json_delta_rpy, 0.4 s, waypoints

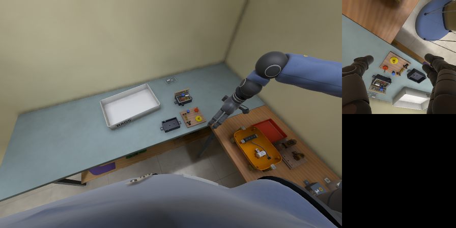R 527 -259 989, 6 19 -98, -82 57 6, 131, tips 0 -78 177, 15 76 179, -15 76 179. Base. Head 3 57. Camera 125 -5 1610, 55 3 -84, 5 -100 -1

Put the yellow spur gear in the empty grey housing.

{"arm": {"position": {"x": 30.5, "y": 35.1, "z": -32.8}, "rotation": {"roll": -4.0, "pitch": 1.2, "yaw": 3.8}, "grip": 0.68, "thumb": {"thumb_x": 0.0, "thumb_y": 11.3, "thumb_z": 0.0}, "index": {"index_x": 0.0, "index_y": -18.1, "index_z": -0.2}, "middle": {"middle_x": 0.0, "middle_y": -18.1, "middle_z": -0.2}}, "head": {"pan": 0.2, "tilt": -0.1}}
